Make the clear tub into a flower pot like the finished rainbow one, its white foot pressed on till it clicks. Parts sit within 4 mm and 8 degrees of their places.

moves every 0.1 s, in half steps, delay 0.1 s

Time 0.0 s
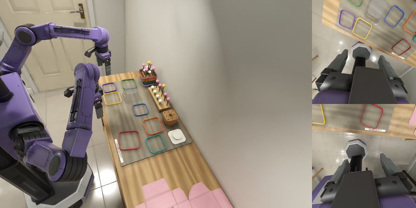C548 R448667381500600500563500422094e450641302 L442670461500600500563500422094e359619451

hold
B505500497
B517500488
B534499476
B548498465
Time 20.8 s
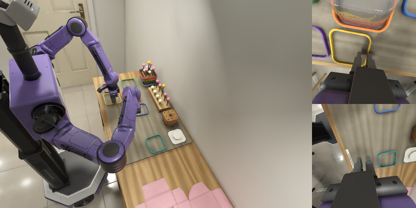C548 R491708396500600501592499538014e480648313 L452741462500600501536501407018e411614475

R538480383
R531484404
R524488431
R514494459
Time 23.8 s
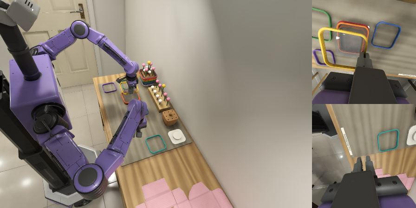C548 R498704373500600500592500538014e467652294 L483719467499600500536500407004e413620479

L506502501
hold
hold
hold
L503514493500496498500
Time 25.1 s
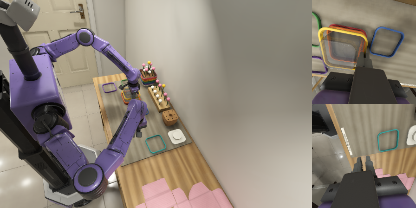C548 R498704373500600500592500538014e467652294 L487732466501600500539500408004e418627476

hold
hold
L500500500500500500510
hold
L500500500
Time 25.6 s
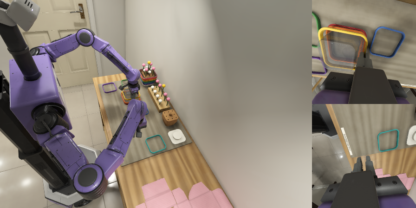C548 R498704373500600500592500538014e467652294 L487732466501600500539500408006e419628476

hold
L500498500
L500480498
L501458496
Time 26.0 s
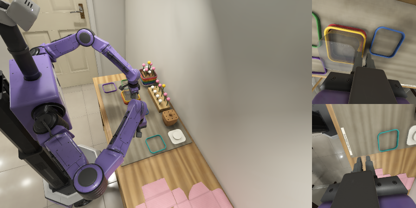C548 R498704373500600500592500538014e467652294 L487732466501600501539500408014e419628476

L501428504
L495410521e469456519
L487412557500502500500
L478426591498504502500
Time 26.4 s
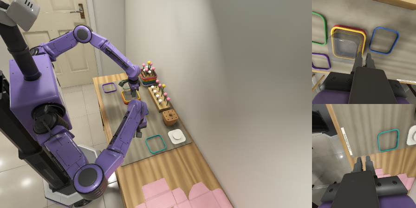C548 R498704372500600500592500538014e467652294 L487722467502600501539500408014e416623477

L470442618498506502500
L468456631498508502500
L469490626
L472528616500508502500
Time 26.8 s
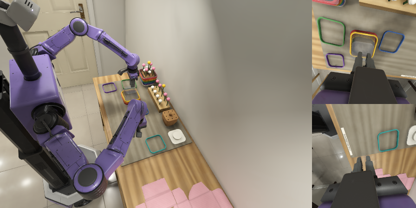C548 R498704373500600500592500538014e467652294 L483713483501600500536499407014e409619485

L474570603
L478598591500506502500e502562548
L481610574500506502500e509570541
L485610557e513572532
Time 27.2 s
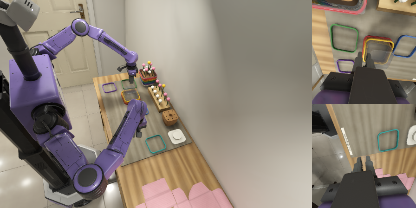C548 R498704373500600500592500538014e467652294 L480720497500600500533500406014e407624493

L490604538
L494596525502502500500
L496584515
L497570507
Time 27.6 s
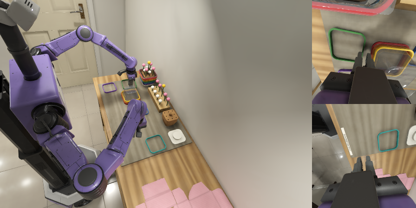C548 R498704373500600500592500538014e467652294 L478738505499600500531500405014e409634497

L498546502
L498526502
hold
hold
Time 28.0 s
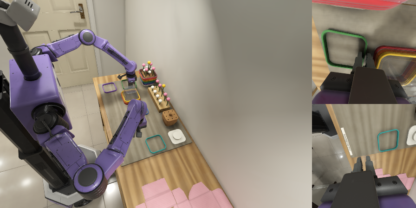C548 R498704373500600500592500538014e467652294 L478745505500600500531500405014e411639497

hold
hold
L500500500500500500486
hold
hold
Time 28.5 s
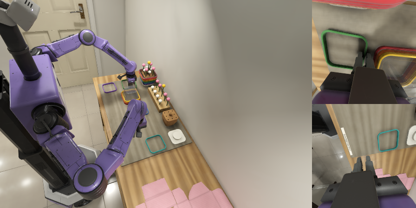C548 R498704373500600500592500538014e467652294 L478745505500600500531500405004e411640497

hold
L500488498
L500468500
L502440498
L501410494
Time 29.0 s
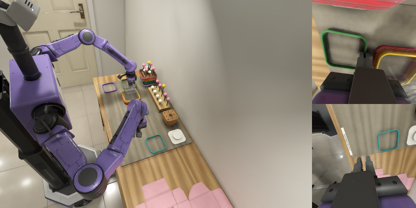C548 R498704373500600500592500538014e467652294 L478743505500600500531500405004e411639497

L503386483500498500500e471430497
L506370473500496500500
L511378452500494500500
L516402424500494500500
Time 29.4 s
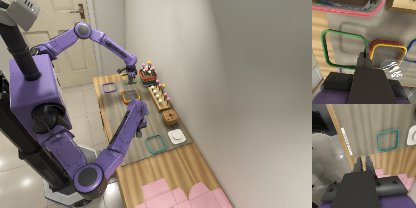C548 R498704373500600500592500538014e467652294 L478727503500600501532500405004e408630497

L524438395500494502500
L529474374500492502500
L532498367
L532512367498492500500e539500437
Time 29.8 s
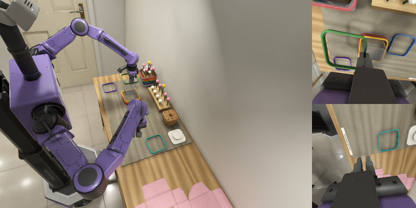C548 R498704373500600500592500538014e467652294 L482718488500600501536501407004e408621490

L526514384e534506446
L521514405e528508457
L514510435500496500500e519506469
L508506460500498500500
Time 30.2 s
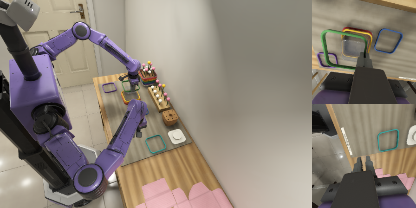C548 R498704373500600500592500538014e467652294 L485719471500600500538500408004e413622481

hold
hold
hold
L500500500
hold
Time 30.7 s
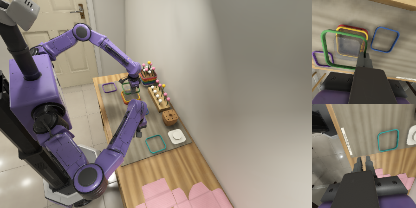C548 R498704373500600500592500538014e467652294 L486720468500600500539500408004e415622479

L502506498
L503516493
L505530491502500498500
L503540491
L501544496
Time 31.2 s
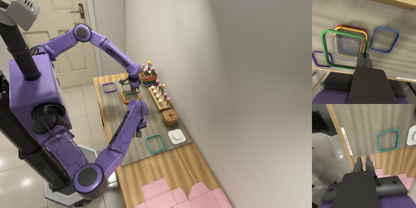C548 R498704373500600500592500538014e467652294 L486722467500600500539500408004e416623478

L500544498
L500534500
L500522500
hold
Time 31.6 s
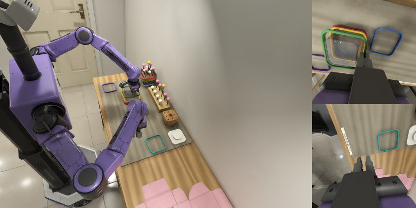C548 R498704373500600500592500538014e467652294 L487728467500600501539501408004e418626477

hold
hold
hold
R500500500500500500504 L500500500500500500510
hold
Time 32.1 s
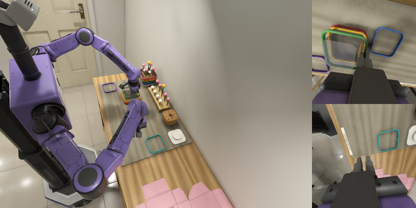C548 R498704373500600500592500538014e467652294 L487730466500600501539501408004e418627477

hold
hold
R509506503 L500488498
R524518510 L501468496
R548538519 L498442500
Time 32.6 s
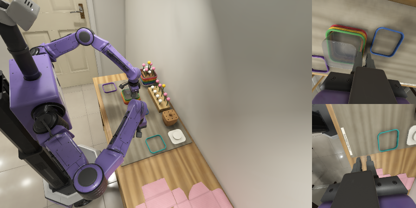C548 R498704373500600500592500538018e467652294 L487729466500600501539501408014e418627477

R571556529500498500500 L491420509
R591572536 L473418533
R604584542500496500500 L447434561e440444546
R610590545 L423454587
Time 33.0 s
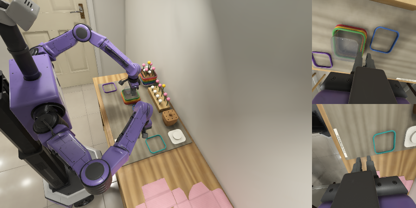C548 R507711376500600500592500539018e472652300 L486720467501600501539501408014e415621478

R615592547e554530587 L409470604498500502500
R617594548502496498500 L404476610
R617594548 L402480611
R612594545502496498500 L400482611
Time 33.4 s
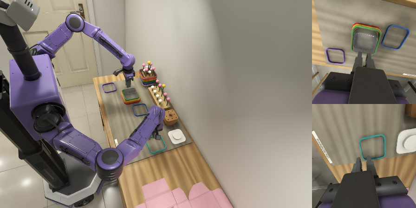C548 R523724382499600499592501540018e480655312 L474714481501600501539500408014e404613487

R601592539 L400482611e405476562
R580586530 L399482613e402484560
R552578520 L399482613e400490558
R528560512 L399480613
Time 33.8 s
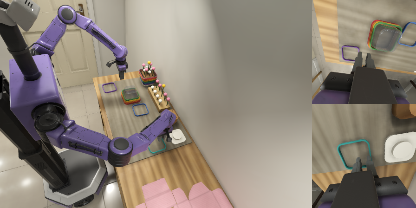C548 R539737388499600500591501542018e486661327 L461711497501600500539500408014e390609496

R513538506 L400480611
L400480611
L401482613
L402484611e404514535
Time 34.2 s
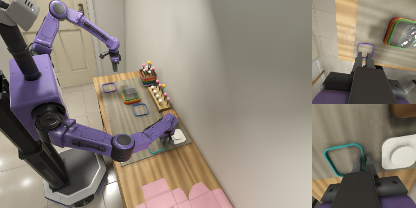C548 R543745390500600500591500542018e487664332 L446708514501600500539500408014e376608504

L407484604
L421486591
L435488573
L454492552
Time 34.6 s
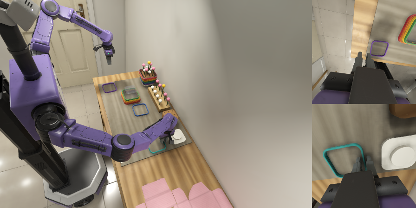C548 R543745390500600500591500542018e487665332 L433705530501600500539500408014e362610509

hold
hold
hold
L498500502500500500500
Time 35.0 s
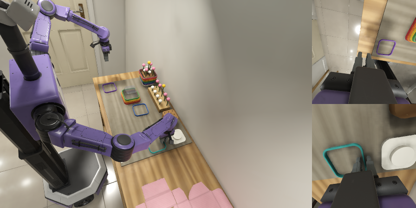C548 R543745390500600500591500542018e487665332 L427704536500600500539500408014e357611510

hold
hold
R500500500500500500482
hold
hold
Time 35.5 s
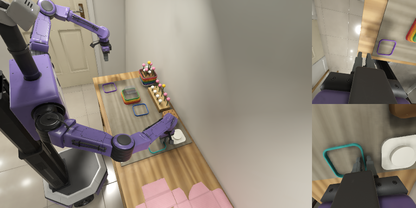C548 R543745390500600500591500542010e487665332 L427704536500600500539500408014e357611510

hold
R498490502
R495472505500504500500
R483452523500514500500
R465442546500528500500e502474502 L500498500
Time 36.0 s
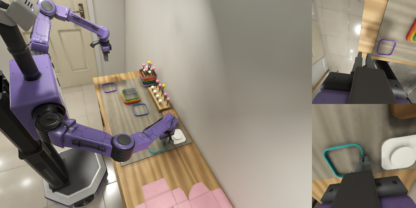C548 R543744390500600500591500542004e487664332 L427704536500600500539500408014e357611510

R445438574500544500500e504472514
R430440594500556500500
R422442606500564500500
R418442610500566500500
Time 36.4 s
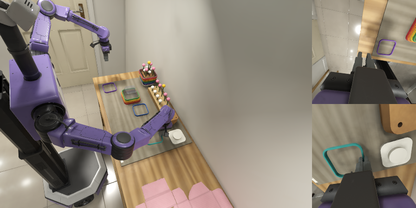C548 R536736398500600500597500525004e487660333 L427704536500600500539500408014e357611510

R416444611500568502500e505462560
R416444611500568502500e502462564
R416444611500568502500e499460571
R416444611500568500500e496458578
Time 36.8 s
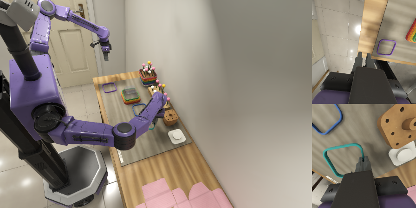C548 R525727415500600500600500491004e488654341 L427704536500600500539500408014e357611510

R415446613500570500500e491456582
R415452615500570500500e486460589
R413466615500570500500e481468594
R413482617500568500500
